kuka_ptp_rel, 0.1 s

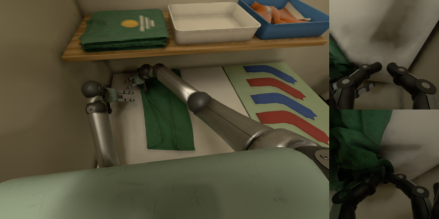R joints 53 -6 -44 45 -36 -42 -32, 747 122 798, 49 37 -79, -43 89 16, 1, tips 0 -11 144, 23 89 139, 0 7 145, -23 88 140. L joints 8 -6 7 118 -6 -98 -92, 567 239 851, 46 -4 -89, 1 100 -4, 7, tips 0 13 145, 23 -101 130, 0 -11 146, -23 -99 132. Torso joints 701. Base. Head -6 59. Camera 123 -7 1412, 51 -6 -86, -11 -99 0

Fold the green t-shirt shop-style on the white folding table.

R: GRIP(31.3)
R: SET_thumb({thumb_x 0.0, thumb_y -1.9, thumb_z -0.1})
R: SET_index({index_x 0.0, index_y 1.5, index_z -1.3})
R: SET_middle({middle_x 0.0, middle_y 1.9, middle_z -0.5})
R: SET_ring({ring_x 0.0, ring_y 2.4, ring_z -1.9})
L: GRIP(6.9)
